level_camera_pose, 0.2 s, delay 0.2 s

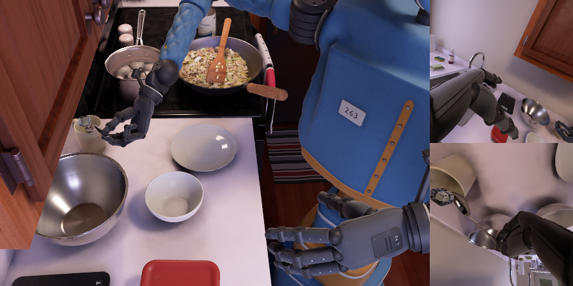R -272 736 759, -77 -8 -64, 15 94 -30, 0, tips 17 40 123, 24 53 124, 6 52 124, -14 43 56. L 127 503 343, -64 49 59, 71 9 70, 96, tips 17 13 122, 29 -106 124, 6 -107 125, -18 -107 121. Camera 909, 0 71 70, 100 0 0
R432684440423492436515594470000t500500500i500500500m500500500r500500500 L532626336436549559571509570096t500500500i500500500m500500500r500500500

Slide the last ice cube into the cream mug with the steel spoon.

R429680440419490442518589459000t504522491i498483491m500493497
